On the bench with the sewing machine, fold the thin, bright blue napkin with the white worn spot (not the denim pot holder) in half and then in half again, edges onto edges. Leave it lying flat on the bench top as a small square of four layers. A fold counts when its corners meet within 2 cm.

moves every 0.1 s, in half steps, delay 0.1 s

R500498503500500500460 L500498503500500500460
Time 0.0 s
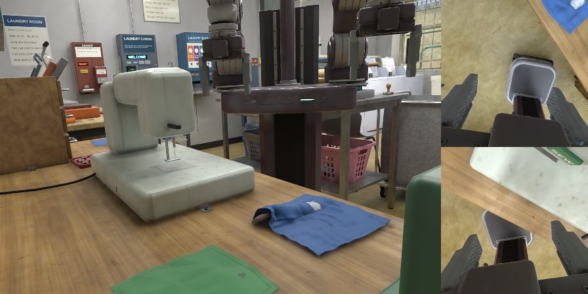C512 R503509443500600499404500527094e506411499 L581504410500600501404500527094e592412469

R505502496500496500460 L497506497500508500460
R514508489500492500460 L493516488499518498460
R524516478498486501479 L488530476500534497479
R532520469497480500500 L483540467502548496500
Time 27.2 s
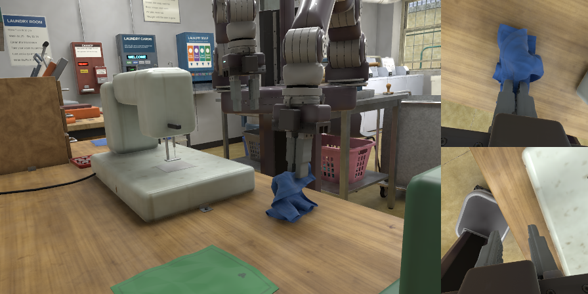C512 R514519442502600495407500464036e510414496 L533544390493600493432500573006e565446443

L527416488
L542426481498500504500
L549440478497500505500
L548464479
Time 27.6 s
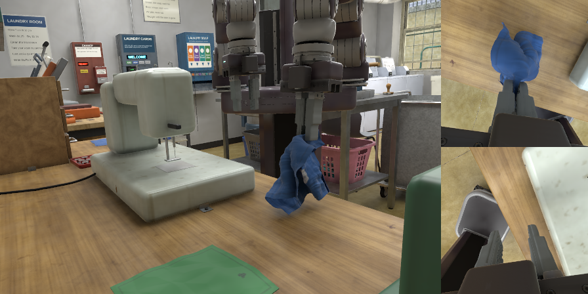C512 R514519442502600495407500464036e510414495 L538527387491599492432500573006e571437446

L539482481498500501500
L521494488
L507496496
hold
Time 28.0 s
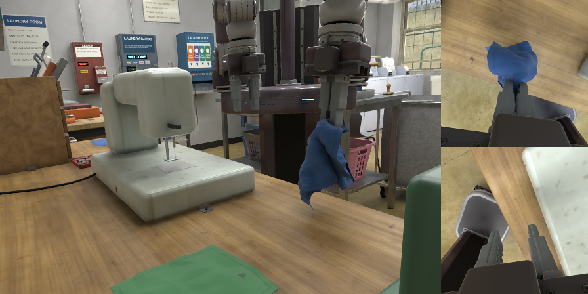C512 R515519442502600495407500464036e510414495 L546522383489599491432499573006e576434446

hold
hold
hold
hold
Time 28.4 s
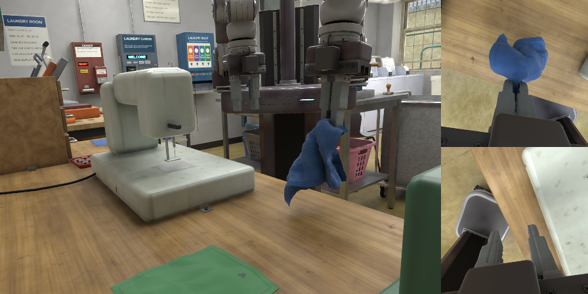C512 R514519442502600495407500464036e510414496 L546522383490599491432500573006e576434446

hold
hold
hold
hold
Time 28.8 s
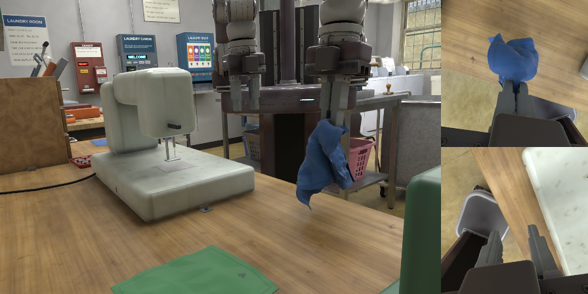C512 R514519442502600495407500464036e510414495 L546522383490599491432500573006e576434446

hold
hold
hold
hold
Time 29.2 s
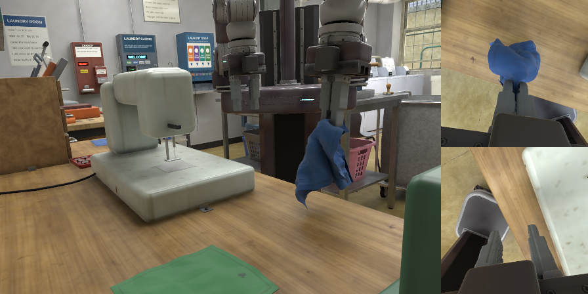C512 R514519442502600495407500464036e510414495 L546522383490599491432500573006e576434446

hold
hold
hold
hold
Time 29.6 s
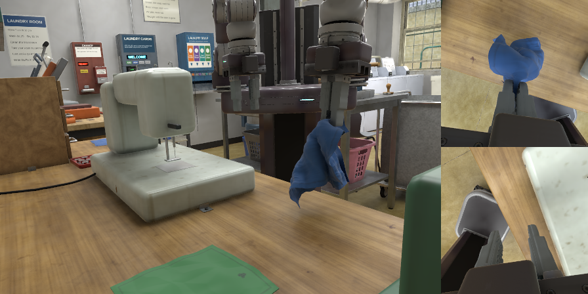C512 R514519442502600495407500464036e510414495 L546522383490599491432500573006e576434446

hold
hold
hold
hold
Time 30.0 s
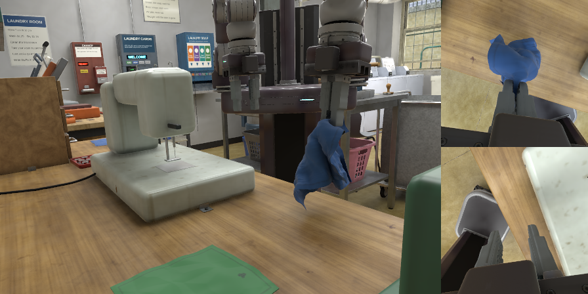C512 R514519442502600495407500464036e510414495 L546522383490599491432500573006e576434446

hold
hold
hold
hold
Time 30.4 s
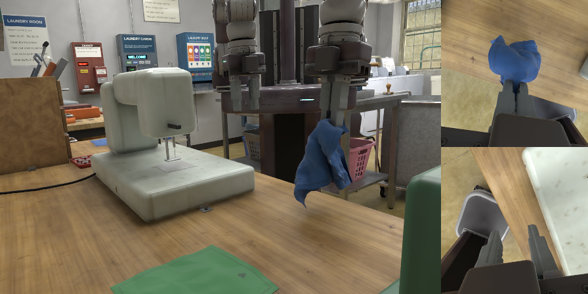C512 R514519442502600495407500464036e510414495 L546522383490599491432500573006e576434446

hold
hold
hold
hold
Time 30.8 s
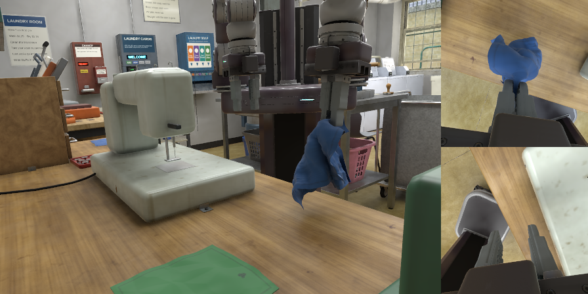C512 R514519442502600495407500464036e510414495 L546522383490599491432500573006e576434446

hold
hold
R512502496493506498506 L499496506500494500500
R524506488485512497500 L499494508498486501500
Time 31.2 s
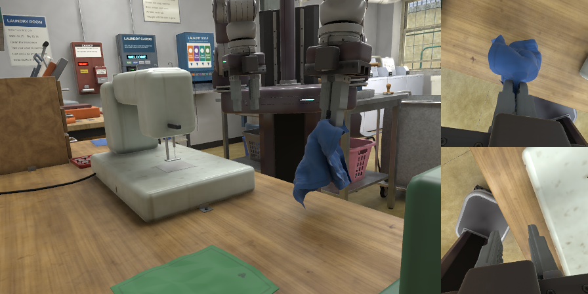C512 R514519442502600495407500464036e510414495 L546522383490599491432500573006e576434446

R534510482476516496500 L499490511500478503500
R539510478473520496500 L500490513500472503500
R542510476471520496500 L499490514501470502500
R541510474471520496500 L499490514501470502500
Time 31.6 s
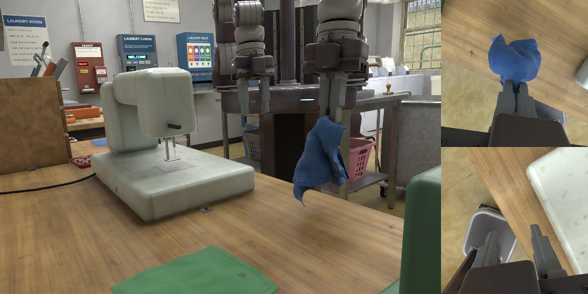C512 R521521438503598481403498475042e513414497 L546521384490599489421499562006e576432448

R539510476468520495500 L499488514500470503500
R542510476468520495500 L499488514500470503497
R544510475467518494500 L500490516501470502500
R541512474465518495500e507570546 L499490514501470502500e498494504
